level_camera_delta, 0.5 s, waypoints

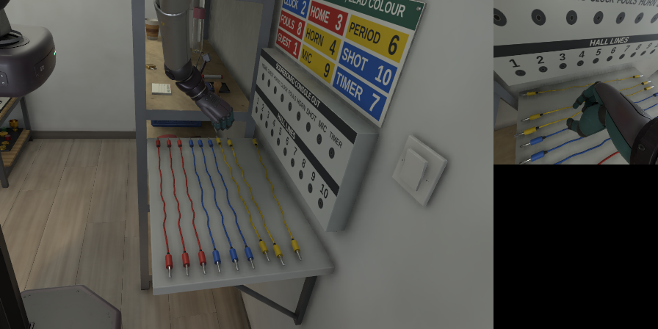R -19 468 1026, 11 88 47, 92 9 -39, 12, tips 15 27 124, 15 66 125, 6 43 74, -10 40 66, -21 39 59. Base. Camera 607, 7 51 86, 99 -13 0

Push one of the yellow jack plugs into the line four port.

R530572606513505488501t500500501m500500500r500500500l500500500
